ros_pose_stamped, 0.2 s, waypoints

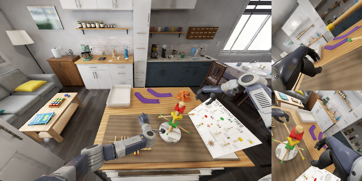R 562 -450 1290, 3 0 -100, 82 58 3, 44, tips 14 18 125, 24 76 125, 7 76 125, -10 40 66, -21 39 60. L 577 -73 1056, 53 6 -85, -84 -10 -53, 26, tips 15 -27 125, 24 -67 125, 6 -67 125, -10 -40 66, -21 -39 59. Base. Head 0 37. Camera 121 -3 1712, 79 0 -61, 0 -100 0
right_pose: {position: {x: 0.5618, y: -0.4496, z: 1.2902}, orientation: {x: 0.460, y: 0.888, z: 0.009, w: 0.012}}
right_gripper: {position: 0.0436}
right_thumb: {thumb_x: 0.0145, thumb_y: 0.0175, thumb_z: 0.1246}
right_index: {index_x: 0.0237, index_y: 0.0761, index_z: 0.1250}
right_middle: {middle_x: 0.0066, middle_y: 0.0761, middle_z: 0.1252}
right_ring: {ring_x: -0.0096, ring_y: 0.0400, ring_z: 0.0659}
right_little: {little_x: -0.0211, little_y: 0.0388, little_z: 0.0597}
left_pose: {position: {x: 0.5767, y: -0.0730, z: 1.0558}, orientation: {x: -0.719, y: 0.638, z: -0.183, w: 0.206}}
left_gripper: {position: 0.0257}
left_thumb: {thumb_x: 0.0148, thumb_y: -0.0266, thumb_z: 0.1247}
left_index: {index_x: 0.0237, index_y: -0.0672, index_z: 0.1255}
left_middle: {middle_x: 0.0063, middle_y: -0.0673, middle_z: 0.1255}
left_ring: {ring_x: -0.0099, ring_y: -0.0399, ring_z: 0.0660}
left_little: {little_x: -0.0214, little_y: -0.0390, little_z: 0.0594}
base: {forward: 0.0000, left: 0.0000, turn_left: 0.000}
head: {pan: 0.001, tilt: 0.650}

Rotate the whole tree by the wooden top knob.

right_pose: {position: {x: 0.5575, y: -0.4076, z: 1.3158}, orientation: {x: 0.411, y: 0.912, z: 0.006, w: 0.008}}
right_gripper: {position: 0.0483}
right_thumb: {thumb_x: 0.0155, thumb_y: 0.0152, thumb_z: 0.1246}
right_index: {index_x: 0.0237, index_y: 0.0781, index_z: 0.1250}
right_middle: {middle_x: 0.0066, middle_y: 0.0781, middle_z: 0.1251}
right_ring: {ring_x: -0.0097, ring_y: 0.0400, ring_z: 0.0657}
right_little: {little_x: -0.0213, little_y: 0.0393, little_z: 0.0593}
left_pose: {position: {x: 0.5766, y: -0.0733, z: 1.0561}, orientation: {x: -0.719, y: 0.638, z: -0.183, w: 0.206}}
left_gripper: {position: 0.0258}
left_thumb: {thumb_x: 0.0149, thumb_y: -0.0272, thumb_z: 0.1247}
left_index: {index_x: 0.0237, index_y: -0.0673, index_z: 0.1255}
left_middle: {middle_x: 0.0063, middle_y: -0.0670, middle_z: 0.1255}
left_ring: {ring_x: -0.0099, ring_y: -0.0400, ring_z: 0.0656}
left_little: {little_x: -0.0207, little_y: -0.0391, little_z: 0.0589}
base: {forward: 0.0000, left: 0.0001, turn_left: 0.000}
